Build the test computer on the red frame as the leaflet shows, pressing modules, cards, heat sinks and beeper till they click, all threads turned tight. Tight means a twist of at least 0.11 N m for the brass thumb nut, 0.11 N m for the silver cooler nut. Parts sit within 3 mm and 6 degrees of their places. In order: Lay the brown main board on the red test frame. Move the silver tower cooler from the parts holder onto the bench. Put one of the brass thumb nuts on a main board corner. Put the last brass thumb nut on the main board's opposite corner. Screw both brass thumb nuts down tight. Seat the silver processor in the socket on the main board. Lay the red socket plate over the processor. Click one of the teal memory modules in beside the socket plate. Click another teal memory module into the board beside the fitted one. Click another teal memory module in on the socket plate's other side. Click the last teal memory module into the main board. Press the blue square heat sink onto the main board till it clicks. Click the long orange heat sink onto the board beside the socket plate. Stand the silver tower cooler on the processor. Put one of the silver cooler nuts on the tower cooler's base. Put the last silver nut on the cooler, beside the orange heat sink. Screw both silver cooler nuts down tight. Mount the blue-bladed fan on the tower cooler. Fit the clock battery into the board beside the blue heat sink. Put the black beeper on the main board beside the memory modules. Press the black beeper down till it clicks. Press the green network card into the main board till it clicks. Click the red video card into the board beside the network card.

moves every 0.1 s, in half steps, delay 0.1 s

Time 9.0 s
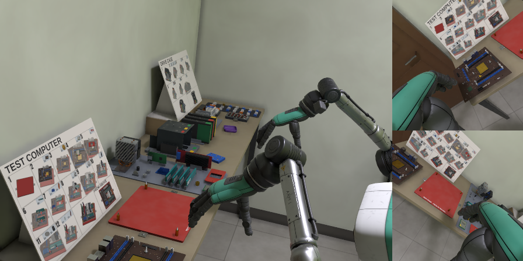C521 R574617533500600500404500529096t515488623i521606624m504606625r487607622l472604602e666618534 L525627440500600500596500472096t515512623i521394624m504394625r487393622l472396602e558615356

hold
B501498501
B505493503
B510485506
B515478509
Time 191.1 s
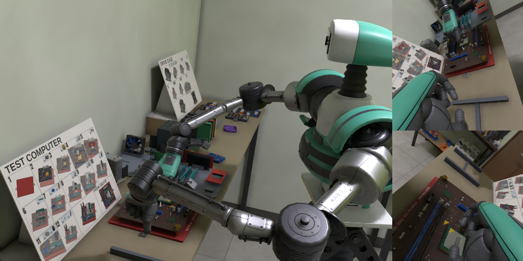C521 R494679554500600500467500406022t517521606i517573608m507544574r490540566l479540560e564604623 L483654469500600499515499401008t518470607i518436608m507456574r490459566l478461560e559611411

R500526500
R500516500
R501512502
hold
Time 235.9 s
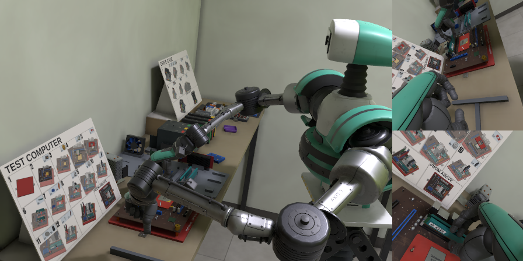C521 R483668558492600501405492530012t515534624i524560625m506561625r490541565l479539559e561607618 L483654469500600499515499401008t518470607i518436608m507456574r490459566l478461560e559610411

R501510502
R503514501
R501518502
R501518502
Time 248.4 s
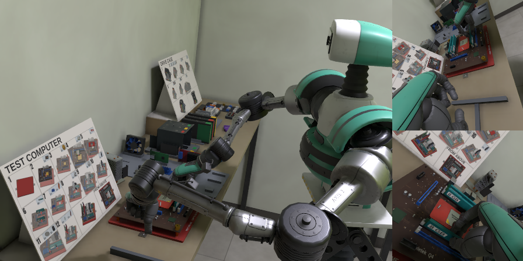C521 R504676552495600504405494529000t515539625i524554625m508554626r490542557l480538554e565612620 L484654469500600499515499401008t518470607i518436608m507456574r490459566l478461560e559611411

R501518502e497498499
R501512502
R501506502
R503500501
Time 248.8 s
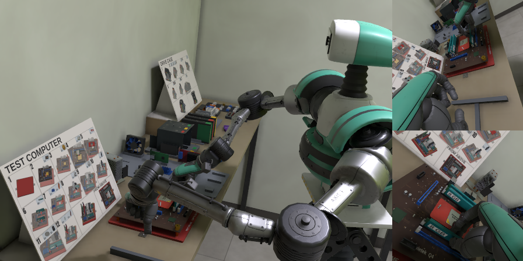C521 R504675552496600504405495529000t515539625i524554625m508554626r490542557l480538554e565611620 L483654469500600499515499401008t518470607i518436608m507456574r490459566l478461560e559611411

R503500501
R501500502500498500500
hold
hold
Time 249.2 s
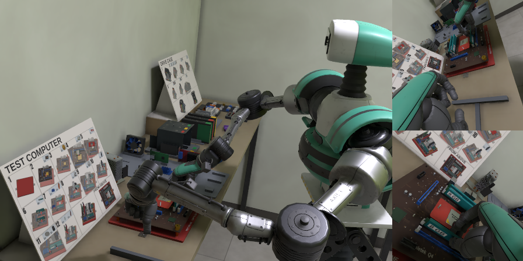C521 R504675552496600504404495529000t515539625i524555625m508555626r490542557l480538554e565611621 L483654469500600499515499401008t518470607i518436608m507456574r490459566l478461560e559611411

Rt502520492i498491496m498491495l500499500
Rt501507498i499497499m499497499l500499500
Rt500499500i500501500m500501500l500501500
Rt500499500i500501500l500501500
Rt500498500i500501500m500501500
Rt500498500i500502500m500502500
Rt500495499i500505499m500506499r500499502l501500501
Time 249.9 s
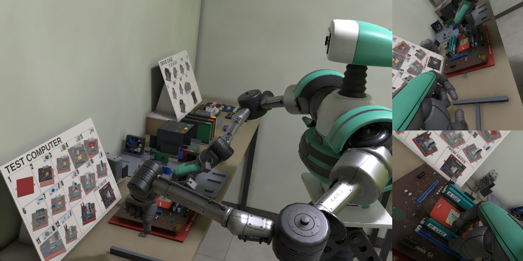C521 R505675553496600504404495529006t515536625i524557626m508557627r490542557l478539554e565611621 L483654469500600499515499401008t518470607i518436608m507456574r490459566l478461560e559611411

Ri500505500r501498503l501500502
Ri500502500m499503499r500499506
Rt500499500m499500500l501500502
Rm499499500r500499503
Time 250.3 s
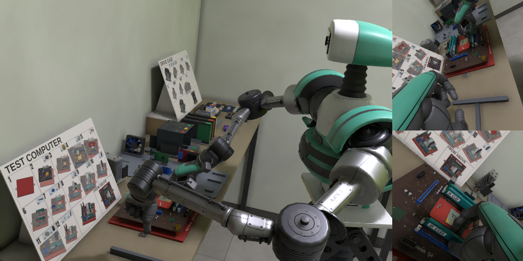C521 R505675553496600504404495529014t515532624i524561625m507561626r490540563l479538557e565611621 L483654469500600499515499401008t518470607i518436608m507456574r490459566l478461560e559611411

Rr500500502l500500502
R500496500r500500502
R502482499r500500502
R502468503r500500502l500500501
R503458522
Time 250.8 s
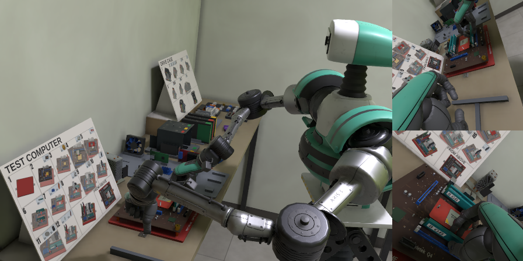C521 R505672553496600504404495529014t515532624i524561625m506561626r490540565l479538558e565609621 L483654469500600499515499401008t518470607i518436608m507456574r490459566l478461560e559611411

R508456548500502500500l500501501
R515476579
R518498601498502501500e576462562
R521510612497502499500
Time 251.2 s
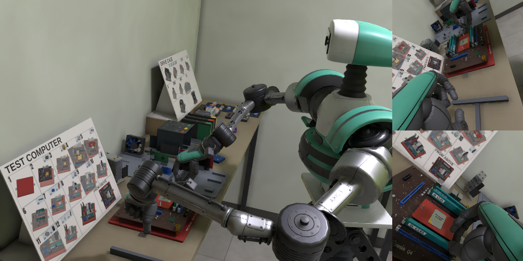C521 R507666565496600504405495530014t515532624i524561625m506561625r490540566l478539559e576603632 L483654469500600500515500401008t518470607i518436608m507456574r490459566l478461560e559611411

R521512612497502499500
R521512612498504501500
R521512609
R518512594
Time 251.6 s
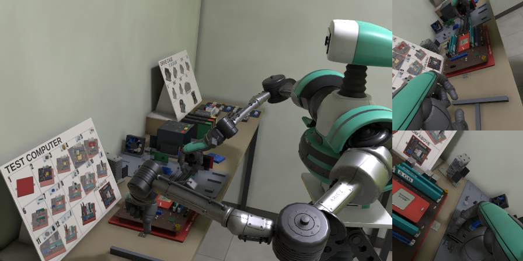C521 R512669593495600502405495532014t515532624i524561625m506561625r490540566l478539559e596595641 L483654469500600500515500401008t518470607i518436608m507456574r490459566l478461560e559611411

R513514576500502500500
R508520550
R505524525
R501516509
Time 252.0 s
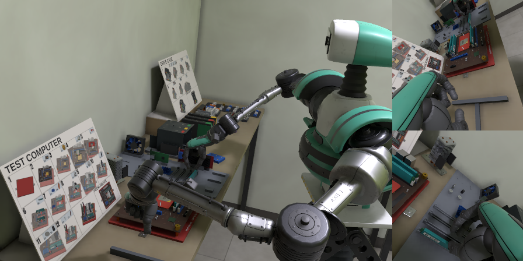C521 R514673604495600502406495533014t515532624i524561625m506561625r490540566l478539559e603591643 L483654469500600499515499401008t518470607i518436608m507456574r490459566l478461560e559611411

hold
hold
R502500499
R502502499
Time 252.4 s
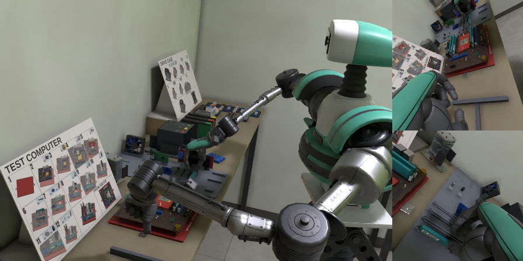C521 R514674605495600502406495533014t515532624i524561625m506561625r490540566l478539559e602592643 L483654469500600499515499401008t518470607i518436608m507456574r490459566l478461560e559611411

R502514499498500501500
R502524499
R502524499
R502520499
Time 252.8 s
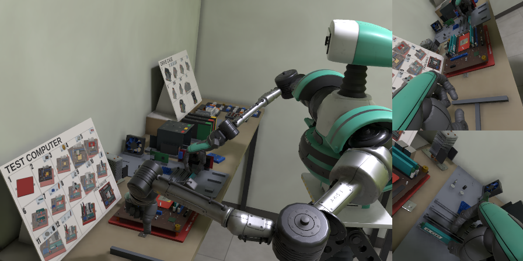C521 R515678604495600502406495533014t515532624i524561625m506561625r490540566l478539559e602593642 L483654469500600499515499401008t518470607i518436608m507456574r490459566l478461560e559611411

R500516500
R499512498
R500506500
hold
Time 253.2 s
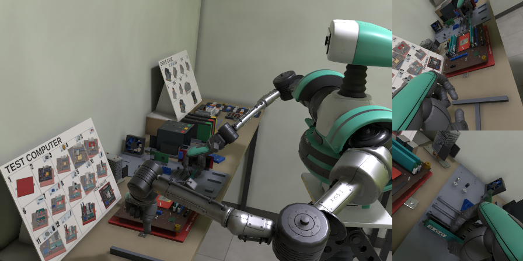C521 R514681604495600502406495533014t515532624i524561625m506561625r490540566l478539559e600594642 L483654469500600499515499401008t518470607i518436608m507456574r490459566l478461560e559611411

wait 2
Rt500505500i500495500m500495500
hold
Rt500505500i500494500m500494500
Rt500504500i500494500m500494500
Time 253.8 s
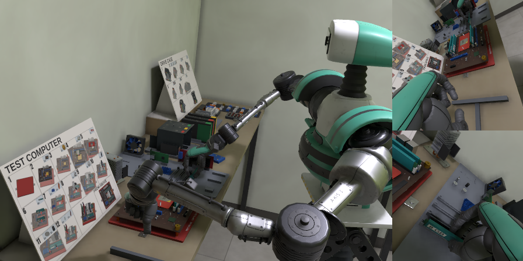C521 R515681604495600502406495533005t515536624i524556626m506557626r490540566l478539559e601594642 L483654469500600499515499401008t518470607i518436608m507456574r490459566l478461560e559611411

Rt499500500i499499500m500499500
Rt501509497i498495498m499496497r500500499l501500499
Rt502519492i497491495m499492494r500500497l501500497
Rt503525489i497488494m499488493
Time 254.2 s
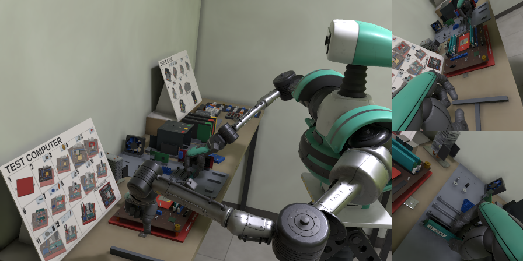C521 R514681604495600502406495533002t515538624i523555626m506555625r490540565l479539558e601594642 L483654469500600499515499401008t518470607i518436608m507456574r490459566l478461560e559611411

R500496500r500500497l501500497
R500492500i498487495r500500497
R500486500l500500498
R500482500r500500497l500500498
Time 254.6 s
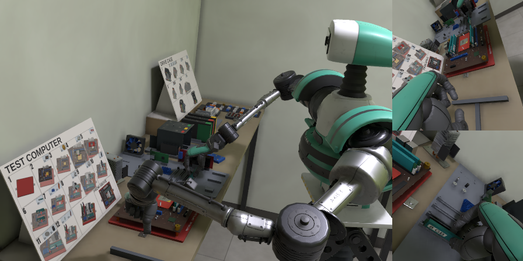C521 R514679604495600502406495533000t515539624i524554625m506555625r490540561l479539555e601594642 L483654469500600499515499401008t518470607i518436608m507456574r490459566l478461560e559611411

R502476499
R502470499r500501497l500501498
R500474500
R500488500
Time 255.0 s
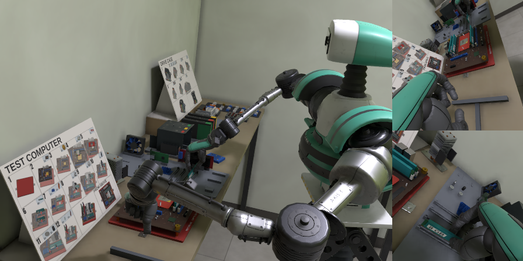C521 R515674604495600502406495533000t515539624i524554625m506555625r490541558l479540553e603592643 L483654469500600499515499401008t518470607i518436608m507456574r490459566l478461560e559611411

Rr500501498l500501499
hold
hold
Rr499501500l501498502
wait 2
Rl502499501
hold
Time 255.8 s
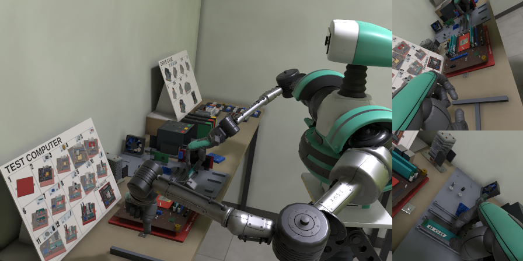C521 R514674604495600502406495533000t515539624i524554625m506555625r490542557l480539554e603592643 L483654469500600499515499401008t518470607i518436608m507456574r490459566l478461560e559611411

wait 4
R502484496
R505470489
R514470464499500498500
R524478433
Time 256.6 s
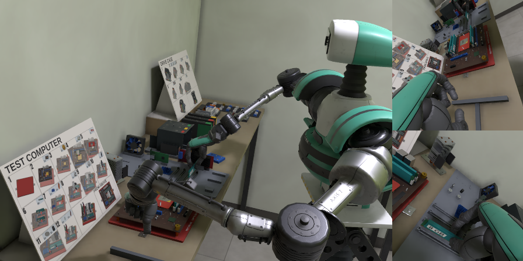C521 R517669599495600501406495533000t515539624i524554625m506555625r490542557l480539554e604591643 L483654469500600499515499401008t518470607i518436608m507456574r490459566l478461560e559611411

R526484407499500498500
R522488393499498496500e439528486
R508490388e418536476
R491490390e405542463
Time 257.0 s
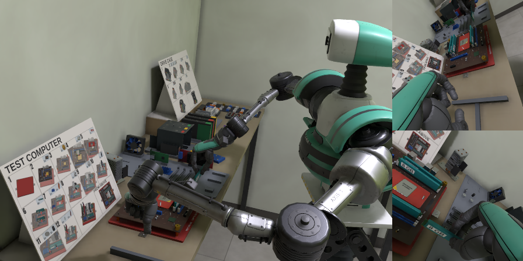C521 R520667576497600501405497532000t515539624i524554625m506555625r490542557l480539554e591597640 L483654469500600499515499401008t518470607i518436608m507456574r490459566l478461560e559610411

R473492393498500497500e399544451
R457490398498498497500
R453494413
R458500432499498498500
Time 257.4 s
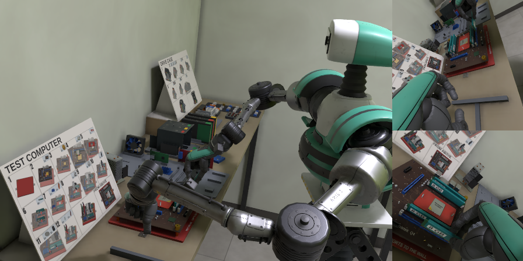C521 R511665555499600500405499531000t515539624i524554625m506555625r490542557l480539554e571605628 L483654469500600499515499401008t518470607i518436608m507456574r490459566l478461560e559611411

R472510459
R486518480
R497516495
hold
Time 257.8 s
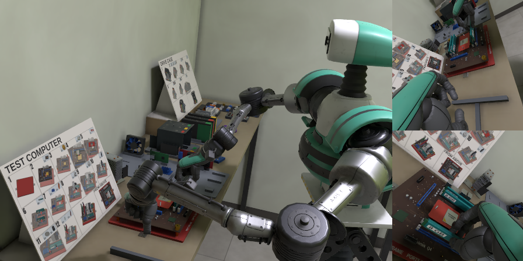C521 R508668551499600499405500531000t515539624i524554625m506555625r490542557l480539554e566608622 L483654469500600499515499401008t518470607i518436608m507456574r490459566l478461560e559611411

hold
hold
hold
R502502499501500504500
R503504498503500508500
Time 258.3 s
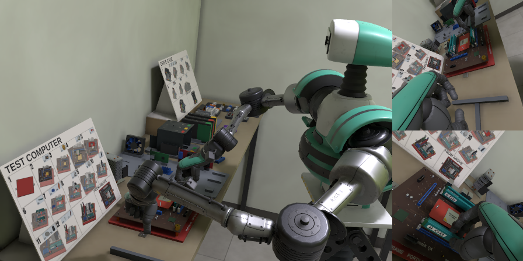C521 R508669551498600499405498531000t515539624i524554625m506555625r490542557l480539554e566609622 L483654469500600499515499401008t518470607i518436608m507456574r490459566l478461560e559611411

R502506499
R500508500
R503508501
hold
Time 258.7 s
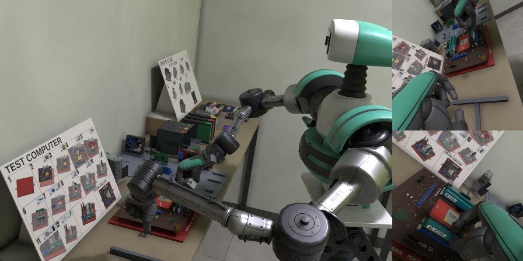C521 R508670551496600500405496531000t515539624i524554625m506555625r490542557l480539554e566610622 L483654469500600499515499401008t518470607i518436608m507456574r490459566l478461560e559611411

R500500500
R497502502
R498506501
R500508500
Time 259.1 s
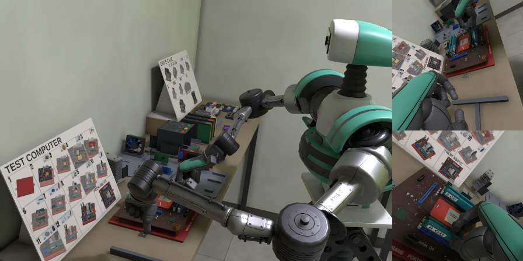C521 R508671551496600500405496531000t515539624i524554625m506555625r490542557l480539554e566610622 L483654469500600499515499401008t518470607i518436608m507456574r490459566l478461560e559611411

R502506499
hold
hold
hold
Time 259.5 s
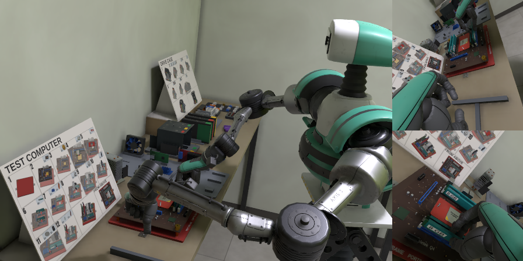C521 R508672551496600500405496531000t515539624i524554625m506555625r490542557l480539554e566610622 L483654469500600499515499401008t518470607i518436608m507456574r490459566l478461560e559611411

Rt501512496i498494498m500494498l500500501
Rt501500500i500499500m500499500l500500501
Rt500499500i500501500m500501500l501500500
Rt500499500i500501500m500502500l501500500
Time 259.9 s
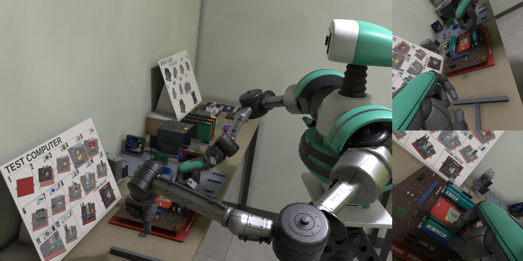C521 R508672551496600500405496531004t515537624i524555626m507556625r490542557l479539554e566610622 L483654469500600499515499401008t518470607i518436608m507456574r490459566l478461560e559611411

Rt500499500i500502500
Rt500498500i500503500m500503500
Rt500497500i500504500m500504500
Ri500504500
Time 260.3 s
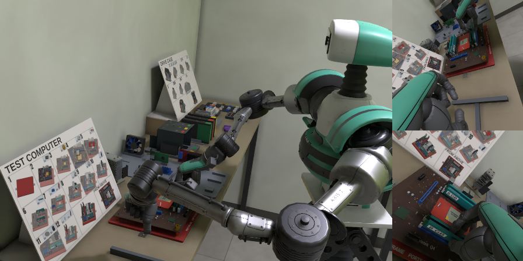C521 R508672551496600500405496531008t515535624i524557625m507558625r490542557l479538554e566610622 L483654469500600499515499401008t518470607i518436608m507456574r490459566l478461560e559611411

Rt500500499i500504500
Ri501504500m500503500
Rt500501500
Rm499502500
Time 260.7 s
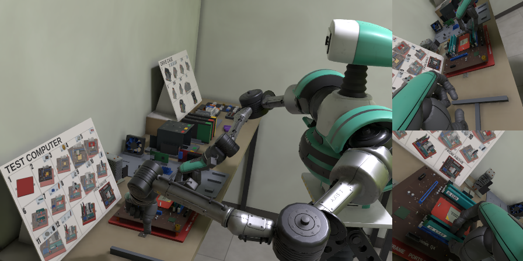C521 R508672551496600500405496531010t515535624i524559624m506560624r490542557l479538554e566610622 L483654469500600499515499401008t518470607i518436608m507456574r490459566l478461560e559611411

R498494501i501503501e496492501
R498484501m500501501e496488501
R503478498i500503501m500499501r500500501
R511478495t500499500i499500500r500500503l500500502
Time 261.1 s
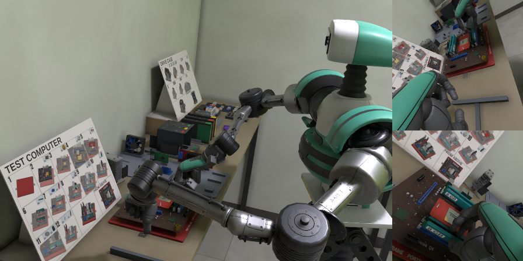C521 R509668551496600500405496531012t515535624i525562625m506561625r490542558l479538554e566609622 L483654469500600499515499401008t518470607i518436608m507456574r490459566l478461560e559610411

R515486494i499499500m500499500r500499503
R517494493l500501504
R511500495t500499500r500498504
R505500497l500501503
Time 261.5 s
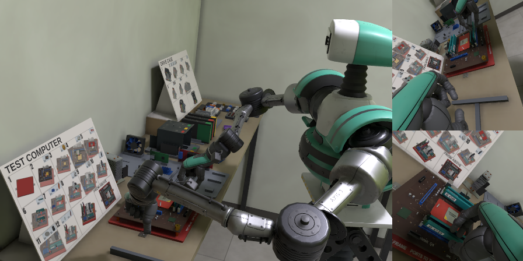C521 R511667550496600500405496531012t515534624i524561625m506560625r490541561l479539558e566609622 L483654469500600499515499401008t518470607i518436608m507456574r490459566l478461560e559611411

R502500499r500498503l500500502
Rr500500502
Rr500500502
R501500502
R501504502r500501501
R501508502
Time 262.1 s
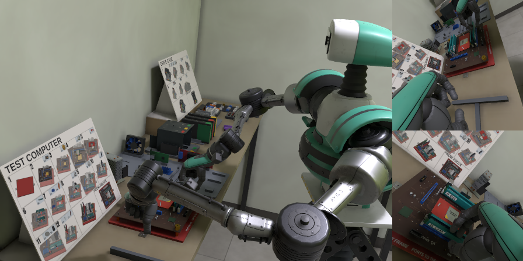C521 R512667550496600500405496531012t515533624i524561625m506560625r490539565l478539560e566609622 L483654469500600499515499401008t518470607i518436608m507456574r490459566l478461560e559611411

R500510500
R500512500
R501516502500500500500
R503520501
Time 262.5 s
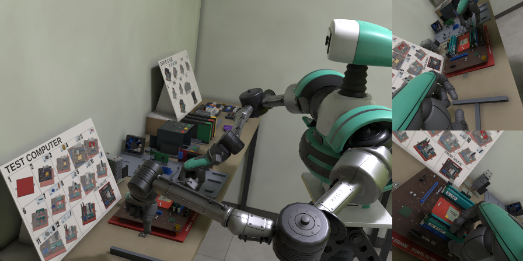C521 R511669550495600500405495531011t515533624i524560625m506559625r490540566l478539560e566609622 L484654469500600499515499401008t518470607i518436608m507456574r490459566l478461560e559611411

R503520501m501501501
R503520501m501501501
R503522501
R504526499501500497500
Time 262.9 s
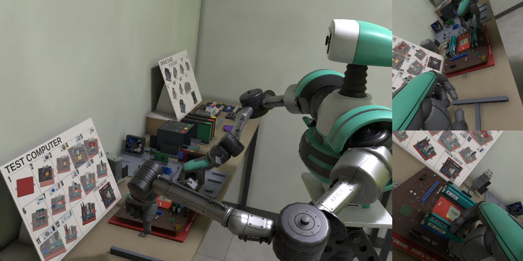C521 R511670550494600500405494531011t515533624i524560625m506559624r490540566l478539560e566610622 L484654469500600499515499401008t518470607i518436608m507456574r490459566l478461560e559611411

R504528499i500501501m500502502
R504530499m500503502
Rm500502502
R507520500
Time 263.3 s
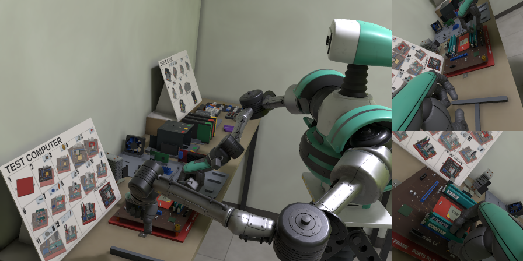C521 R511672550493600501405493531010t515533624i524559625m506559624r490540566l478539560e567611622 L484654469500600499515499401008t518470607i518436608m507456574r490459566l478461560e559611411

R507514500i500503502m500504503
R504506499
R504498499m500503502
R503488501i500501500e497488502
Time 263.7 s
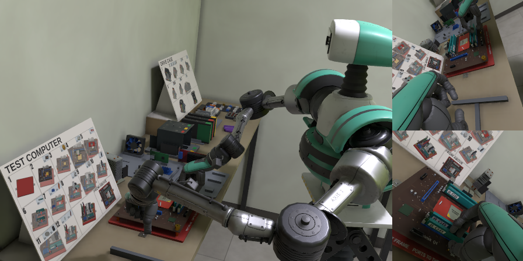C521 R512671550495600501405495531013t515533624i523561627m506562626r490540566l478539560e566611622 L483654469500600499515499401008t518470607i518436608m507456574r490459566l478461560e559611411

R501476502i500500499
R500474500i500499499m500499499
Rm500498498
R500496500
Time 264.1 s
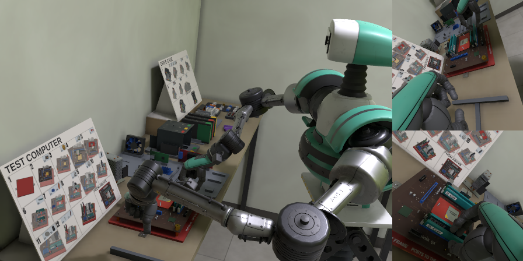C521 R512667550495600501405495531013t515533624i523561626m506561626r490540566l478539560e566608622 L483654469500600499515499401008t518470607i518436608m507456574r490459566l478461560e559610411

hold
hold
R496500512501492502500t500494500i500506499m500506500
R491500526503484501500t500488500i500512499m500512500
R484500545503472501500t500483500i500516500m500516500
